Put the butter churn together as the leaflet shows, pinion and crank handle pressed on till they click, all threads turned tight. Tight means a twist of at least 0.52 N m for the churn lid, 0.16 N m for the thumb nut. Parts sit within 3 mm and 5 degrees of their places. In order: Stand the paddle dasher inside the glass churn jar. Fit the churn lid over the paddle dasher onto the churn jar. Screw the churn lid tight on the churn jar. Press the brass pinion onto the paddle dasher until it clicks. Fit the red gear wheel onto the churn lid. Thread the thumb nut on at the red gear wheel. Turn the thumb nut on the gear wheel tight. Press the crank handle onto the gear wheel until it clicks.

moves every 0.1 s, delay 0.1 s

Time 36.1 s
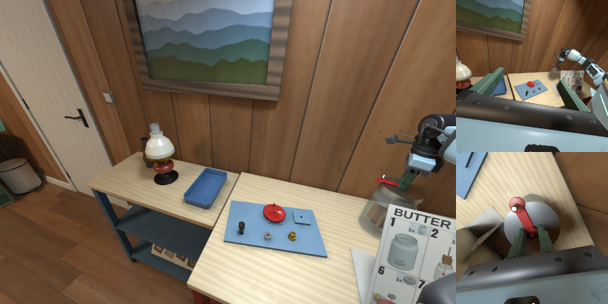C531 R650601360500600500568500573025e633549284 L433521294572514568569498427110e363576223

hold
R500501500
hold
R500500500
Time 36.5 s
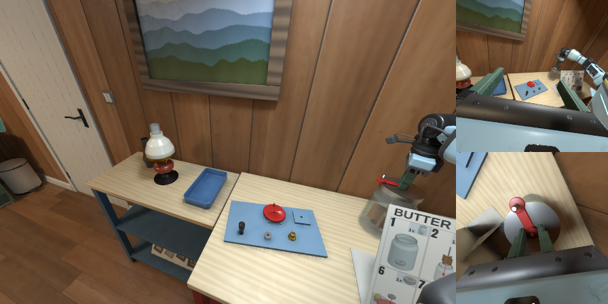C531 R650600360500600500568500573025e633549284 L433521295572514568569498427110e363576223

hold
hold
hold
R500499499
R499500498
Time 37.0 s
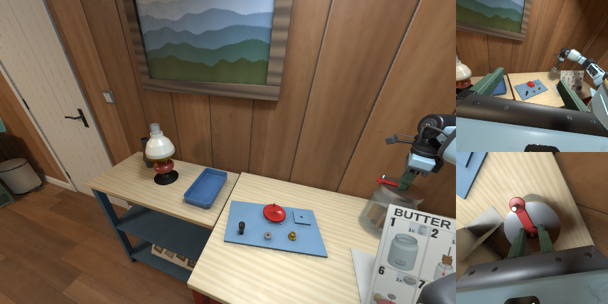C531 R650601360500600500568500573025e633549285 L433521295572514568569498427110e363576223

R499503498
R500506499
R500507500
R500507500
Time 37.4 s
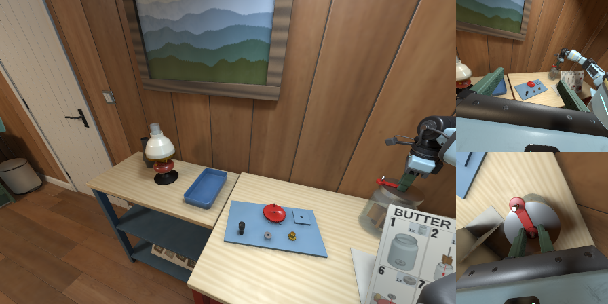C531 R650602359500600500568500573025e634549284 L433521295572514568569498427110e363576223

hold
hold
hold
hold
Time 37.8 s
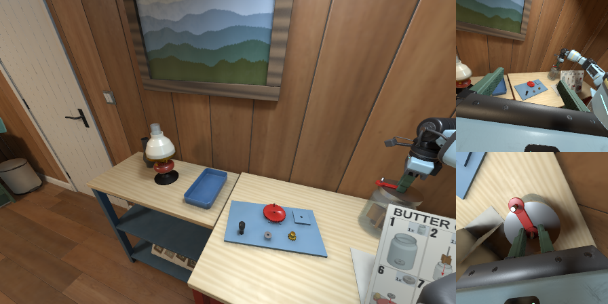C531 R650603360500600500569500573025e634550284 L433521295572514568569498427110e363576223

R500499501
R500493501
R500492501
hold
